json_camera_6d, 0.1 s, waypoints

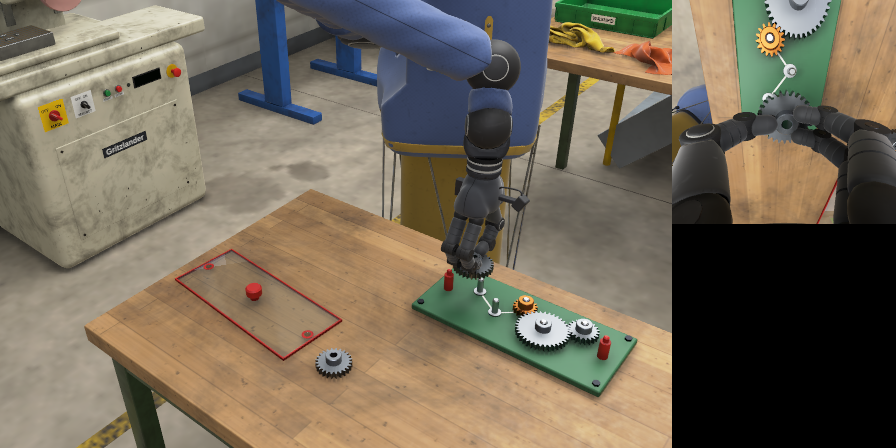R 255 67 1307, 0 87 48, -65 37 -67, 17, tips 0 -19 158, 15 20 160, -15 20 160. Base. Camera 1754, -4 -84 -54
{"arm": {"position": [0.255, 0.067, 1.307], "rotation": [0.763, 0.310, -0.567, -0.646, 0.373, -0.666], "gripper": 0.017, "thumb": [0.000, -0.019, 0.158], "index": [0.015, 0.020, 0.160], "middle": [-0.015, 0.020, 0.160]}, "base": [0.000, 0.000, 0.000]}

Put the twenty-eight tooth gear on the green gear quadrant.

{"arm": {"position": [0.290, 0.110, 1.283], "rotation": [0.768, 0.297, -0.568, -0.641, 0.372, -0.672], "gripper": 0.002, "thumb": [0.000, -0.005, 0.149], "index": [0.015, 0.007, 0.153], "middle": [-0.015, 0.007, 0.153]}, "base": [0.000, 0.000, 0.001]}
